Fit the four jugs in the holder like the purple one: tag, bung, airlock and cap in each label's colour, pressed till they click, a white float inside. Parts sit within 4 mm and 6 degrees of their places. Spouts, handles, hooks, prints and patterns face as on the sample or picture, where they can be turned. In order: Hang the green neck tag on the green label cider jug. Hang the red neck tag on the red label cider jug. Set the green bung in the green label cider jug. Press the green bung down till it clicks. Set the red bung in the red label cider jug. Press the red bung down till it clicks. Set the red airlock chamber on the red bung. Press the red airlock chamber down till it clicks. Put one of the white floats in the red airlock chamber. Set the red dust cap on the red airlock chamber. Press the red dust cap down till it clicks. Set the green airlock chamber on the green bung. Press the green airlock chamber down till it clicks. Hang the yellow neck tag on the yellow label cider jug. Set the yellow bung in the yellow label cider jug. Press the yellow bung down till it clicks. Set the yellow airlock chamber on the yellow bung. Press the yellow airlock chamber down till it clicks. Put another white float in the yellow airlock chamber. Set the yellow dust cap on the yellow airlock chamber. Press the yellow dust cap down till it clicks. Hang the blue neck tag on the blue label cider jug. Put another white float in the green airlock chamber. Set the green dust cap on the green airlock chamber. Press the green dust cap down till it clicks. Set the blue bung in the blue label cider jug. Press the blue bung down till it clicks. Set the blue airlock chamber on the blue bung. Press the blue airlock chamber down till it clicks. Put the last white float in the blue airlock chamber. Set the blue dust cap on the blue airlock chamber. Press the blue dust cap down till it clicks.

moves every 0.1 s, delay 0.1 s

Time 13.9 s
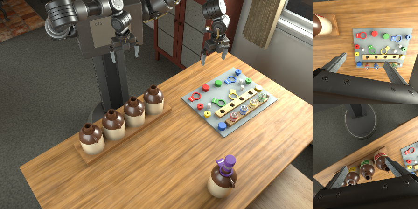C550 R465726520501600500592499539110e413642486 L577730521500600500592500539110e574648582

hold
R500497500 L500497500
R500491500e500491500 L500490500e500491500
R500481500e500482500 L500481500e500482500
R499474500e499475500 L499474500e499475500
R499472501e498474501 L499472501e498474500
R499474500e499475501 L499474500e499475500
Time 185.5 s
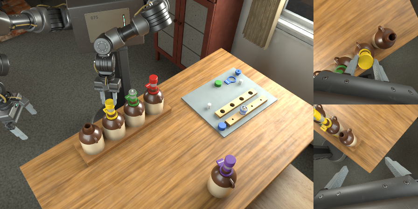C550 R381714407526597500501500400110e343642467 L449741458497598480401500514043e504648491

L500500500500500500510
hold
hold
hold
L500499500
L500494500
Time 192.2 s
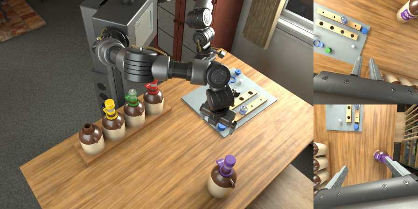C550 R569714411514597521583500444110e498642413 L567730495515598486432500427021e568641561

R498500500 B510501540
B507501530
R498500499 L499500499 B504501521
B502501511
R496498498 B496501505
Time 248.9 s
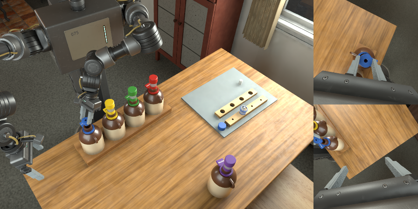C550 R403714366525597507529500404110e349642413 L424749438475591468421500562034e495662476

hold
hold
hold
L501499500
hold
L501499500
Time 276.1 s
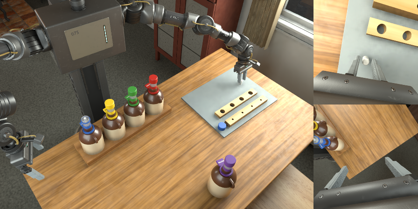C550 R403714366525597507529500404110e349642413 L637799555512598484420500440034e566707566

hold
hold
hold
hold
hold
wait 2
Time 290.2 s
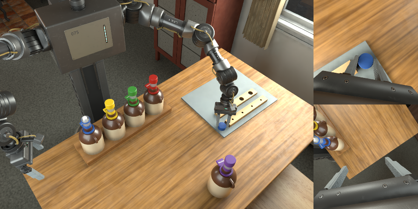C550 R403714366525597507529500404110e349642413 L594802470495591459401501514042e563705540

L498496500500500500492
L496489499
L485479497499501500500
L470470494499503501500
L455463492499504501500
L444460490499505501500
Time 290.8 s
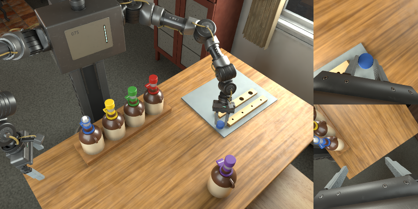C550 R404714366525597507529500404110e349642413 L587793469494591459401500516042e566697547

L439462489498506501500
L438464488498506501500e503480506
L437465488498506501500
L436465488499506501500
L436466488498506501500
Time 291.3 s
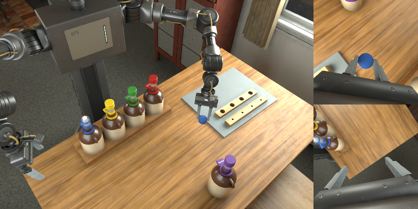C550 R403714366525597507529500404110e349642413 L558776463490590457403501525042e567688550

L435467488498506501500
L436468489498506501500
Re500500500 L435469489499506501500e494483473
L435469488499506501500e491481467
L434470488499506501500e489481464
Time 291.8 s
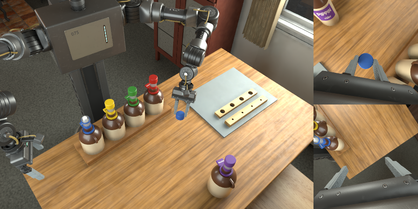C550 R404714366525597507529500404110e349642413 L527760458485588455406501534042e565681540

L434471488498506501500e485482460
L434471488498506501500e482480458
L434472488498506501500e477480454
L433472488498506501500e473479453
L433473487498506501500e468478452
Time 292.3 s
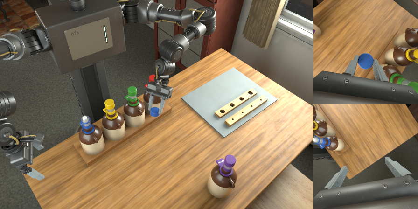C550 R403714366525597507529500404110e349642413 L496746452479586454410501543042e555672519

L432475488499506502500e463477453
L432475488498506502500e459477455
L432477489498506501500
L432478489498507501500
L431480488498507501500
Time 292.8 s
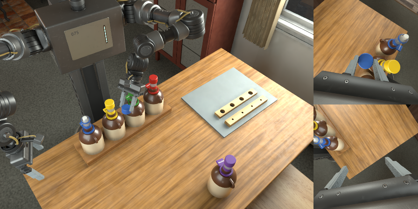C550 R403714366525597507529500404110e349642413 L463734446473585454414501551042e535661497

L431485488498506502500
L431489488498506502500e446490468
L438498489498505502500
L448507491498505501500
L464515494
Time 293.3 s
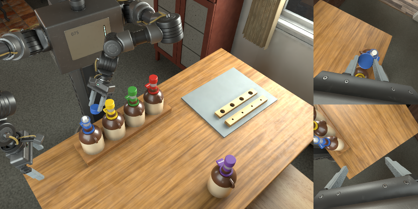C550 R403714366525597507529500404110e349642413 L432730440467583455420500560042e511658482

L482516497
L494512499500501501500
hold
L501502501
hold
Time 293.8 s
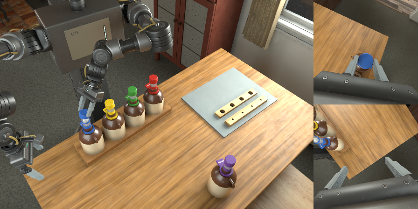C550 R404714366525597507529500404110e349642413 L424735439465582455421500562042e507663479

hold
hold
hold
hold
L500504500
L500508500
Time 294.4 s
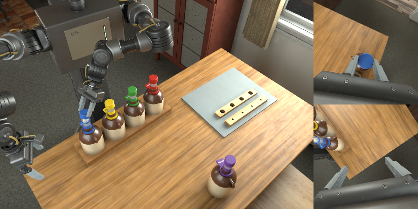C550 R403714366525597507529500404110e349642413 L424735439465582455421500562042e508663479

L500511500
L500509500
L499506499
L498503498
L497501497
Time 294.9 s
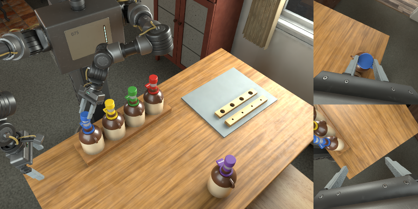C550 R403714366525597507529500404110e349642413 L424739438465582455421500562042e507666478

L497500497500500499500
L498501498503500496500
L498502498507500494500
L498503498510500493500
L499503499510500492500
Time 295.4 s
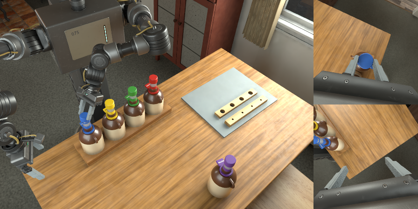C550 R404714367525597507529500404110e349642413 L424740438470587461421500562042e501663477

L500502500
L501501500
hold
hold
hold
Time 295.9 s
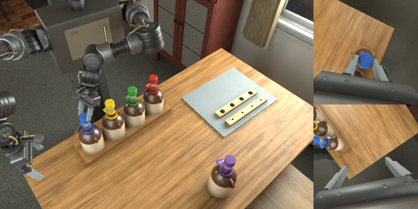C550 R403714366525597507529500404110e349642413 L424741437475591467421501562042e498662476

hold
L500500500500500500510
hold
hold
hold
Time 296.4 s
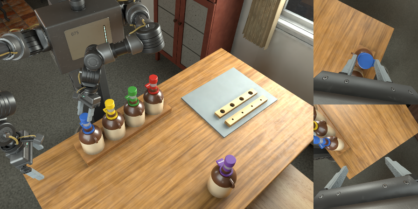C550 R403714366525597507529500404110e349642413 L424741437474591467421500562052e498662476

L500496501
L500491501
L499488499
L497490496
L496494495
hold
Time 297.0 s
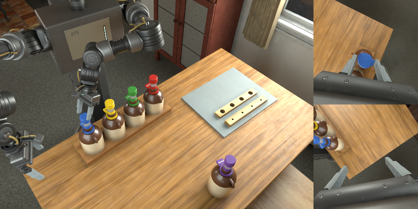C550 R403714366525597507529500404110e349642413 L423737437474591467421500562052e497659477

hold
hold
L501499500500499500469
hold
L500500500
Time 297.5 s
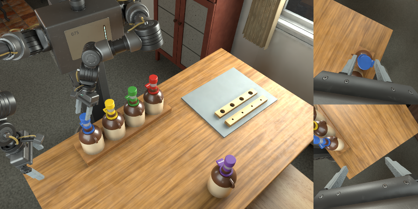C550 R403714366525597507529500404110e349642413 L423737436475591467421500561042e497659476

hold
hold
hold
L500501501
L500504501
L500508500
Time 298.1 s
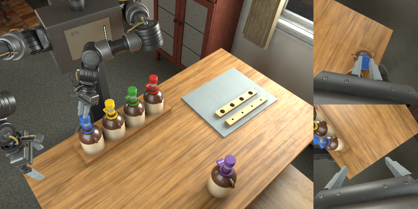C550 R403714366525597507529500404110e349642413 L422737436475591467421500561021e497660476

L500512500
L501514500
L501517500
L501519499
L501520499
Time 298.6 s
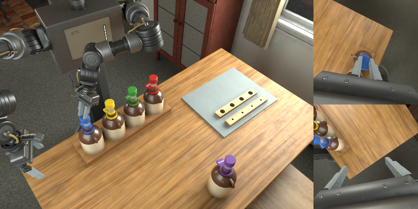C550 R403714367525597507529500404110e349642413 L422738436474590465421501561021e497661476

L501521499
hold
L501521499503501498500
hold
hold
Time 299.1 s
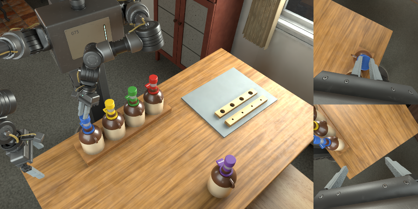C550 R403714367525597507529500404110e349642413 L422738436474590465421501561021e497661476

L501510499
L501499499
L501492499
L501485501
L504474510
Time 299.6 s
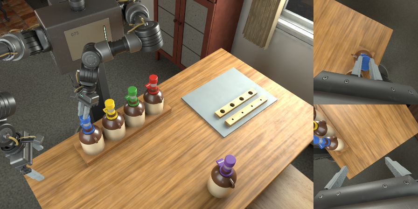C550 R403715366525597508529500404110e349642413 L423736436475591468421500562021e497659477

L507466519500500500540e508471512
L511464529500500500540
L513469535500500500540
L514480536500500500540
L513491531500500500540
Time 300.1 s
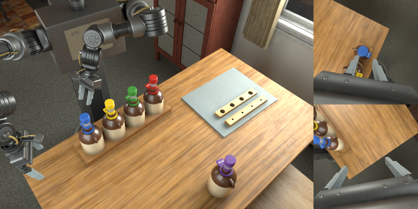C550 R403714366525597507529500404110e349642413 L427721449475591467421501562054e503646484

L509501521500500500540
L504505511500500500540
L501506504501500500528
hold
hold
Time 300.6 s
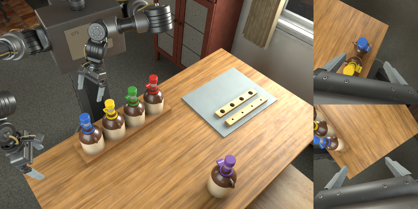C550 R403714366525597507529500404110e349642413 L430722455475591467421500561110e506646485

hold
hold
hold
hold
hold
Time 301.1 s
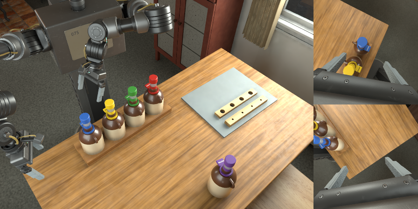C550 R403714366525597507529500404110e349642413 L430722455475591467421500562110e506646485

hold
hold
hold
hold
hold
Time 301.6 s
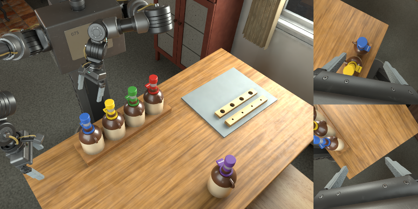C550 R403714366525597507529500404110e349642413 L430722455475591467421500562110e506646485

done
